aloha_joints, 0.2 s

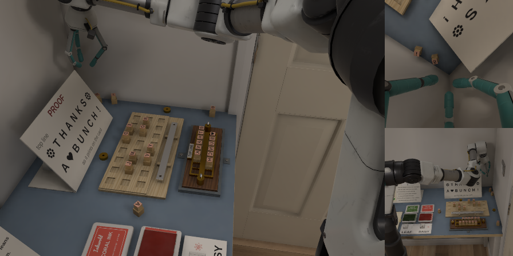R joints 29 61 -15 71 50 -84 -10, 530 -761 185, 19 -22 -96, 98 2 19, 23, tips 0 -26 199, 11 7 199, -12 7 199. Torso joints 489. Base. Camera 233 159 691, -5 -77 -64, -100 3 5
[0.514, 1.071, -0.258, 1.235, 0.865, -1.466, -0.178, 0.13, 0.000, -0.026, 0.199, 0.011, 0.007, 0.199, -0.012, 0.007, 0.199, 0.489, 0.000, 0.000, 0.000]

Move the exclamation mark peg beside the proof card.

[0.494, 1.089, -0.400, 1.193, 0.772, -1.461, -0.353, 0.13, 0.000, -0.026, 0.199, 0.012, 0.008, 0.199, -0.012, 0.007, 0.199, 0.489, 0.000, 0.000, 0.000]
